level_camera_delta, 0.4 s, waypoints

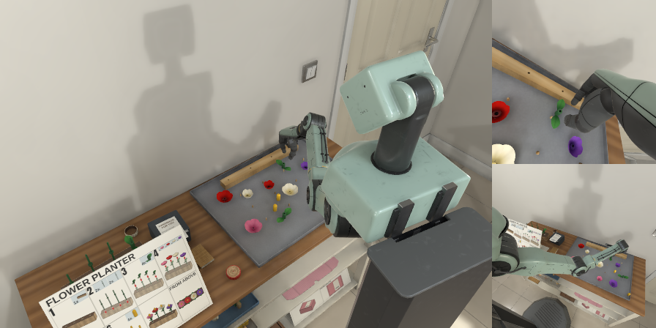R 169 1120 1298, 0 100 0, -51 0 86, 15, tips 19 32 149, 20 80 150, 8 53 89, -13 49 79. Base. Camera 1215, -1 67 74, 100 1 0

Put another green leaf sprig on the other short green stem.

R487556506499500500499t500500500i500500500m500500500r500500500 B500500500
